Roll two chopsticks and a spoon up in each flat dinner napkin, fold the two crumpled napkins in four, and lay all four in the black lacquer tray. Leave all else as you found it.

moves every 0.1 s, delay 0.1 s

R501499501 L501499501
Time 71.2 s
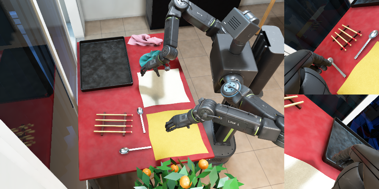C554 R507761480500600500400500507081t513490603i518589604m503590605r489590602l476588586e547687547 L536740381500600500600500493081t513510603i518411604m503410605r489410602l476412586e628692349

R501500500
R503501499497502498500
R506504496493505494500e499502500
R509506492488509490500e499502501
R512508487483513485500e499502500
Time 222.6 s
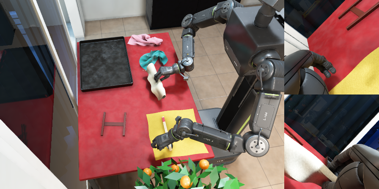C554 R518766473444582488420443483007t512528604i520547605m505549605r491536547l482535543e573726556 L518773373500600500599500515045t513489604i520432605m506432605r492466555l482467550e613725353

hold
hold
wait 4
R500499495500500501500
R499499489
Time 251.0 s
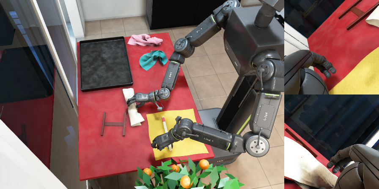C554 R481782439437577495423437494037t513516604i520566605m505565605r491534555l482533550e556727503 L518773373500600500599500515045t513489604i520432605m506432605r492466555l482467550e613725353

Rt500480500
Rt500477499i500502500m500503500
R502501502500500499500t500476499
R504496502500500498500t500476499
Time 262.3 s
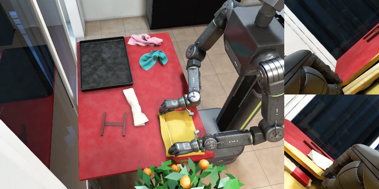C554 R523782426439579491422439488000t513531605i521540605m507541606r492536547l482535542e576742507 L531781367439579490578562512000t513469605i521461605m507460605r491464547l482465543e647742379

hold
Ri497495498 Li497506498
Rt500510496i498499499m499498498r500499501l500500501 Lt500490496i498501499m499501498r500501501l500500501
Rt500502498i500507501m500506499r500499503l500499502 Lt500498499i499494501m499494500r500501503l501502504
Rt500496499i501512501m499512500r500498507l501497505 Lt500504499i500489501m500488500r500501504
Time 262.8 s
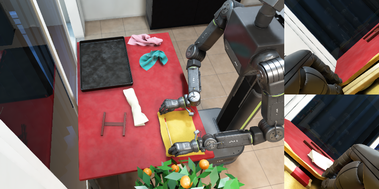C554 R523782426439579491422439488000t513531605i520541605m506542605r492535548l482535543e576742507 L531781367439579490578562512000t513470605i520460605m506459605r491465548l482465544e647742379

Rt500494499i501513500m499512500r500499505l501498506 Lt500505499i500486500m500487500r500502507l501502506
Rt500494500i500510499 Li500488500m499492500l500501504
Ri499505499r500500502 Li499494499r500501503
Ri499501500l500500501 Li499499500r500500501
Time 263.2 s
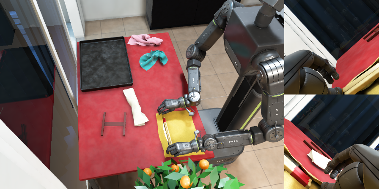C554 R523782426439579491422439488016t513525604i520554605m505554605r492534554l482533549e576742507 L531781367439579490578562512015t513474604i520446605m505447605r492466555l482467550e647742379

Rr500500502l500500501 Li500501500
Rm500499500
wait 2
R503495502500500499500t500494500i500507500m500507500 L502495501t500506500i500493500m500494500
R505490502500500497500t500488500i500512500m500513500e505503505 L504490501501500498500t500512500i500488500m500488500
R509485503501500494500t500487500i500513500m500514500e510506507 L507485501501500495500t500514500i500486500m500486500
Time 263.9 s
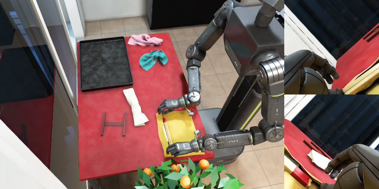C554 R523781426440579491422439488022t513522604i520557605m505557605r492534555l482533550e576743508 L531780367439579490578562512021t513478604i520443605m505444605r492466555l482467550e648741378

R513483502502499491500e515508507 L511483502502500492500
R517485503502497487500e518508509 L516486503502501488500m500496500
R519488504503494485500e519508510 L520490504502502485500
R519492504503492485500e517507511 L521494505502502484500e503466457
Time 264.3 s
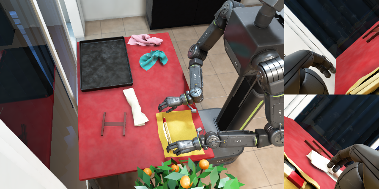C554 R528776427450586491415449485044t513511604i520567605m505568605r492534555l482533550e582745511 L535776367448585492584553513045t513489604i520432605m505432605r492466555l482467550e651733366

R518495504503491487500e511505510 L520496505502502485500e500467462
R515497503503491488500 L518497505502502487500
R513498503503492490500 L516498504502503488500
R511498502503493491500 L514498504501502490500
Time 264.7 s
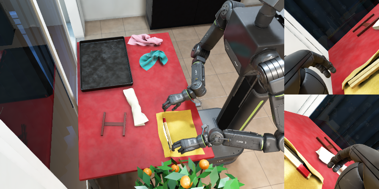C554 R534775428465593490410464474045t513511604i520567605m505568605r492534555l482533550e584746514 L542775368463593495592537512045t513490604i520432605m505432605r492466555l482467550e650723355

R510498502502494493500 L512499503501502491500
R508499502502495494500 L510499503501501493500
R506499502501496496500 L507499502501501495500
L504499502
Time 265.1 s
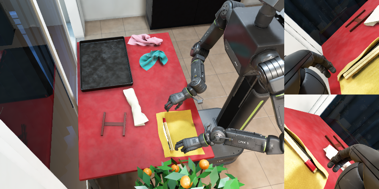C554 R537775428474596491410472467045t513511604i520567605m505568605r492534555l482533550e584746515 L546775369472596497595528511045t513490604i520432605m505432605r492466555l482467550e649718350

hold
hold
hold
R504500501501499499500 L504499501500500498500
R507500502501497498500 L509500501500500497500
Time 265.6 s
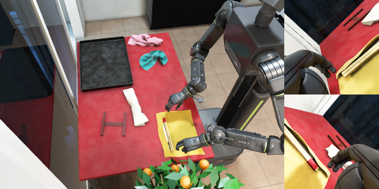C554 R538775428476597491410474466045t513511604i520567605m505568605r492534555l482533550e583746516 L547775369474596497596526510045t513490604i520432605m505432605r492466555l482467550e649717349

R512501502502495496500 L515500502500500495500
R516501503502493494500 L519501503501500493500
R520502502503491493500 L524503503501500491500
R523504502504490492500 L527506503501500490500
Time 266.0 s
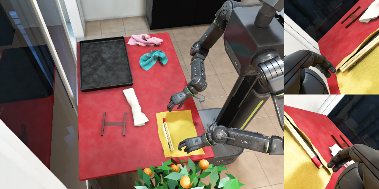C554 R542775429481598491411479459045t513511604i520567605m505568605r492534555l482533550e584746517 L552775370480598498597520510045t513490604i520432605m505432605r492466555l482467550e651713347

R525506502505490492500 L527508503501500490500
R526508502505491491500 L526509503501500490500
R525509501505493492500e500500500 L523510502501500490500
R524511500504495492500 L519511502501500491500
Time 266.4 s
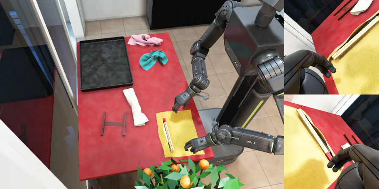C554 R551777429491600495415490449045t513511604i520567605m505568605r492534555l482533550e584746518 L561778370492600499599508511045t513490604i520432605m505432605r492466555l482467550e652708345

R520512499504497494500 L514512502
R516514498503499495500 L510513502500500496500
R510514499502500497500 L506513502
R506513500 L503512501
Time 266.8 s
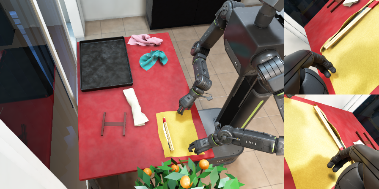C554 R557782428499600500416499446045t513511604i520567605m505568605r492534555l482533550e586747517 L566783371499600500599501511045t513490604i520432605m505432605r492466555l482467550e653708345

R502511501 L501509501
R501509501 L500506501
L500504501
hold
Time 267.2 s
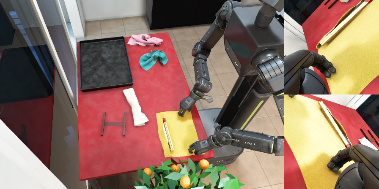C554 R558786428500600500416500446045t513511604i520567605m505568605r492534555l482533550e587747517 L567786371499600500599501511045t513490604i520432605m505432605r492466555l482467550e653710346

hold
hold
Rt500505500i500495500m500496500 Lt500494500i500505500m500505500
hold
Rm500496500 Li500505500
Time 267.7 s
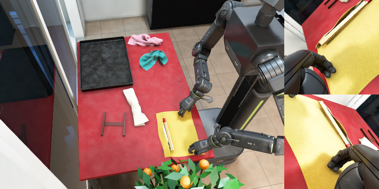C554 R558786428500600500416499446041t513512604i520566605m505566605r492534555l482533550e587747517 L567786371499600500599501511041t513488604i520434605m505434605r492466555l482467550e653710346

Rt500504500i500495500m500496500 Lt500496500i500505500m500504500
Rt500504500m500496500 Lt500496500i500505500m500504500
Ri500495500m500496500 Li500505500m500504500
Rt500504500i500495500m500496500 Lt500496500i500506500m500504500
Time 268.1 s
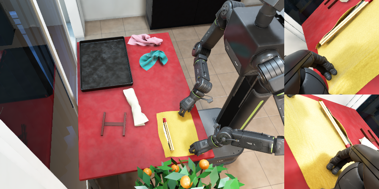C554 R558786428500600500416499446033t513516604i520562605m505561605r492534555l482533550e587747517 L566786371499600500599501511032t512484604i520439605m505440605r492466555l482467550e652710346

Ri500495500m500496500 Li499506500m500504500
Rt500504501i500494500m500496501 Lt500496500i499506499m500504500
Rt500504500i500494499m500496500 Lt500496500i499506499m500504500
Rt500504500i500494500m500495500 Li500506500m500504500
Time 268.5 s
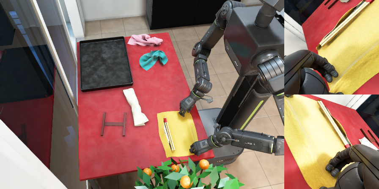C554 R558786428499600500416499446025t513519605i520558606m505557605r492534555l482533550e587747517 L566786371499600500599501511024t512481604i520444605m505444605r492466555l482467550e653710346

Rt500506500i500494500m500495500 Lt500496500m500504500
Rm500495500 Lt500496500i500504500m500504500
Rt500505500i500494500m500495500 Lt500496500i500505500m500504500
Rt500506500i500494500m500495500 Lt500496500i500505500m500504500
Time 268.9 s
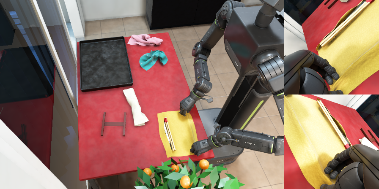C554 R558786428500600500416500446015t512524605i520552606m505551605r492534555l482533550e587747517 L567786371499600500599501511015t513477604i520450605m505449605r492466555l482467550e652710346

Rt500506500i500493500m500495500 Lt500496500i500505500m500505500
Rt500506500i499493500m500495500 Lt500496500i500506500m500505500
Rt500506500i499493499m500495500 Lt500496500i500506499m500505500
Rt500506500i499492498m500495500 Lt500495500i500506498m500505500
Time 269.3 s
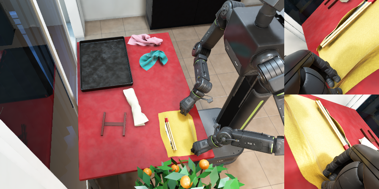C554 R558785428500600500416499446003t512530605i520545606m505545606r492534555l482533550e587747517 L566786371499600500599501511005t513473604i520456606m505455605r492466555l482467550e653710346

Rt500503499m500494499 Lt500495500i499505498m500505500
Rt500506498i499496498m500497498 Lt500494500m500505500
Rt501512496i498494497m499495497r500500499l500500499 Lt500495499i498502500m500501499
Rt501517495i497493497m499493496r500500497l500500498 Lt501489497i498505499m500504498r500500499l500500499
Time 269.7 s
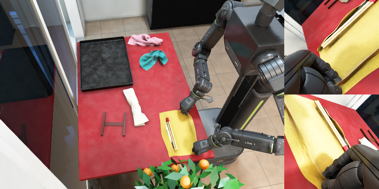C554 R558785428499600500416499446000t512530605i521541605m506543606r492534555l482533550e587747517 L567786371499600500599501511000t513471605i521458605m505460606r492466555l482467550e652710346

Rl501500498 Lt501486495i497507497m499506496r500500497l501500498
Rl501500498 Lm499506497
Rr500500498l501500498 Ll501500498
Rr500500498l500500498 Lr500500498l501500498
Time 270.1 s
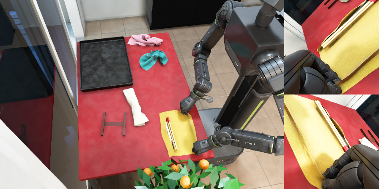C554 R558785428500600500416499446000t512530606i520541605m506543606r492534552l483533547e587747517 L567786371499600500599501511000t512470605i520458605m505460605r492466552l483467547e652710346

Rr500500498l500500498 Lr500500498
Rr499500498l500500498 Lr500500498l500500498
Rr499500498 Lr500500498l500500498
Rr500500498l500501498 Lr500500498
Rr500501498 Lr500499498l500499498
hold
Rl500501499 Lr500499499
R499500501r500501499 L500498500r500499499l500499499
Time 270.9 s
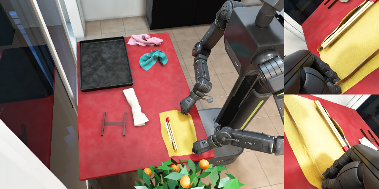C554 R558785428500600500416499446000t512530606i520541605m506543606r492535548l482534543e587747517 L567786371499600500599501511000t512470605i520458605m505460605r492466548l482466544e652710346

R499495501 L500493500
R497488501r500501499l500501500 L498485500
R494479501 L496477500r499499499l500499500
R491474499e503501492 L493473500e489479486
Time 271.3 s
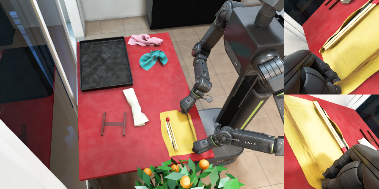C554 R557782428500600500416500446000t512530606i520541605m506544606r492536547l482535543e586747517 L566782370499600500599501511000t512470605i519458605m505460605r492465547l482465543e652708344

R487473497e526508482 L490472499e486479485
R483476497e542511474 L486473498e484482487
R480479498e542509469 L482475497e484489490
R478482499e531504469 L479478497e483494493
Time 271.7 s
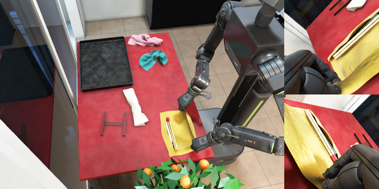C554 R552774427500600500416500445000t512530606i520541605m506544606r492536547l482535543e596749509 L561773370499600500599501511000t512470605i519458605m505460605r491464547l482465543e647701340

R476484498e520500470 L475481497500501500500e482500495
R474486498e510497472 L474484497
R473487497e501496475 L473486496
R473489497 L472488496500500500500
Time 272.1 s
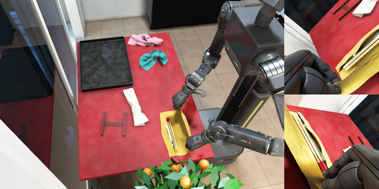C554 R543769426500600500416500446000t512530606i520541605m506544606r492536547l482535543e600749499 L552767368500600500599500510000t512470605i519458605m505460605r491464547l482465543e641702339

R473491496 L471490496
R472494496e472493495 L471494496
R471498496e465492501 L470498496
R471500497500501500500e462491505 L470501496
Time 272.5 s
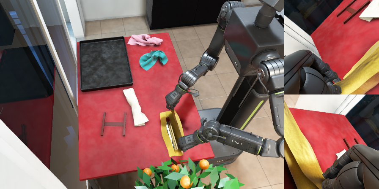C554 R533766424500600500416500446000t512530606i520541605m506544606r492536547l482535543e592747497 L542765367500600500599500510000t512470605i519458605m505460605r491464547l482465543e634708341

R471502497500502500500e464490505 L470504496
R472504497499503500500e466488504 L472506496
R472506497499503500500e468487503 L473509496
R475509497500503500500e471487504 L475511496
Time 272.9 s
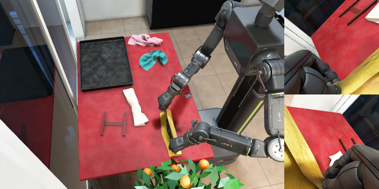C554 R523768423500600500415500448000t512530606i520541605m506544606r492536547l482535543e580743498 L532767365500600500599500510000t512470605i519458605m505460605r491464547l482465543e626715344

R478511498500503501500e474488503 L478514497
R483513498e479490504 L482515498
R488514499499502501500e485492503 L487514499
R492512500e489494502 L491512499
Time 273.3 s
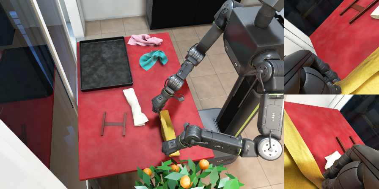C554 R516772422500600500413500450000t512530606i520541605m506544606r492536547l482535543e573740499 L525772364500600500599500510000t512470605i519458605m505460605r491464547l482465543e621720348

R495510501500501500500e491495502 L494509500
R497506501500501500500e493496501 L497506500
hold
hold
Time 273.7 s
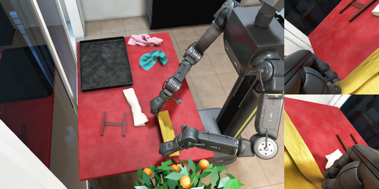C554 R515775422500600500413500452000t512530606i520541605m506544606r492536547l482535543e570738500 L523775364500600500599500510000t512470605i519458605m505460605r491464547l482465543e619722349

hold
R497501501 L497501500
R494503500500500499500 L494503500500500499500
R491505499 L491505500
R491505499501500498500e489492496 L491505500500500498500
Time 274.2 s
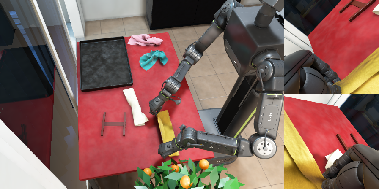C554 R513776421501600500412501452000t512530606i520541605m506544606r492536547l482535543e569737499 L521776364501600500599499510000t512470605i519458605m505460605r491464547l482465543e617723350

R492506500e487491498 L492505499
R493506500501500498500e487491498 L493505499500500498500
R494507500e491493497 L493507500
R494507500 L494507500
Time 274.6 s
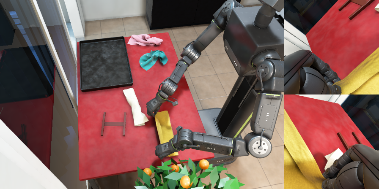C554 R510779421503600502413503452000t512530606i520541605m506544606r492536547l482535543e566735498 L518779363503600500599497510000t512470605i519458605m505460605r491464547l482465543e614724352

R495508500500500499500 L494508500500500499500
R495508500501500499500e494494496 L495508500
R496508500e492493497 L496508500500500499500
R497507501e492493498 L497506500
